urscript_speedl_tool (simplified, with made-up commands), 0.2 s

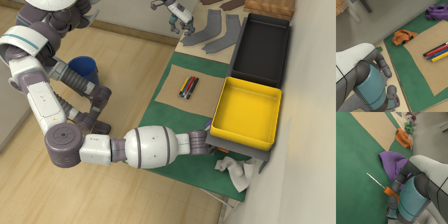R 198 1092 557, 33 94 -12, 43 -4 90, 1, tips 24 42 133, 27 71 136, 9 55 84. L 60 962 1137, 0 100 -1, -94 1 33, 11, tips 24 -36 133, 26 -80 135, 9 -54 93. Base. Camera 1918, -1 83 56, 100 1 0

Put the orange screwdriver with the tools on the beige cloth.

right: speedl(in_tool([0.081, -0.002, -0.041, 0.01, 0.06, 0.01]), a=5)
right: rq_move(255)
right: set_thumb([0.000, 0.000, 0.000])
right: set_index([0.000, 0.000, 0.000])
right: set_middle([0.000, 0.000, 0.000])
left: speedl(in_tool([0.000, 0.000, 0.000, 0.00, 0.00, 0.00]), a=5)
left: rq_move(232)
left: set_thumb([0.000, 0.000, 0.000])
left: set_index([0.000, 0.000, 0.000])
left: set_middle([0.000, 0.000, 0.000])
set_base([0.000, 0.000, 0.00])
